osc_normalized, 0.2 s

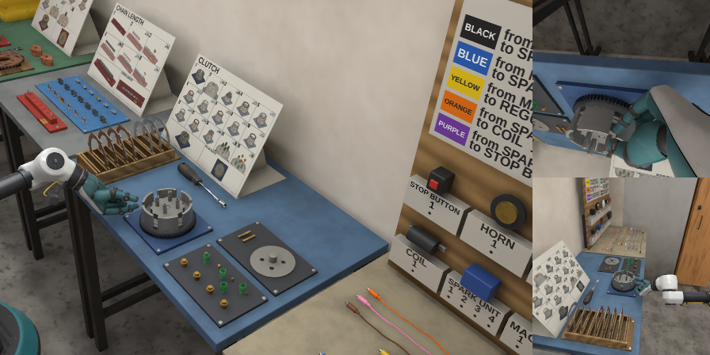R 439 -505 939, 73 -69 0, 9 10 -99, 1, tips 15 35 125, 17 57 125, 7 45 63, -10 42 57, -22 42 51. Base. Camera -190 -1542 1852, 61 56 -57, 71 -70 7

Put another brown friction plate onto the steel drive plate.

[0.054, 0.033, 0.178, 0.045, 0.059, -0.076, 0.95, -0.001, -0.007, -0.001, -0.001, 0.012, 0.006, 0.000, -0.006, 0.021, 0.000, -0.015, 0.005, 0.000, -0.008, 0.020, 0.000, 0.000, 0.000]
